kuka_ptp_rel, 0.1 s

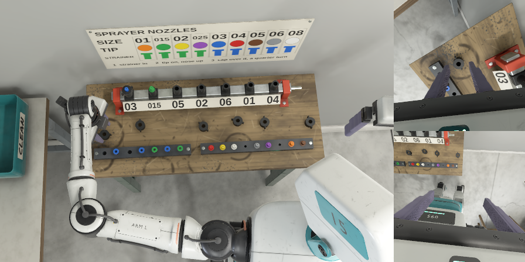R joints 152 22 -96 79 -34 115 -112, 300 -100 494, 0 0 -100, 0 -100 0, 128. L joints 92 88 -99 78 92 -83 65, 371 621 53, 0 0 -100, 97 -26 0, 50. Torso joints 385. Base. Camera 46 279 1399, 25 2 -97, 6 -100 -1

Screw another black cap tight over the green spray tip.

L: PTP_REL {A1 -0.65, A2 -0.23, A3 -0.36, A4 -0.21, A5 0.23, A6 0.98, A7 -0.01}
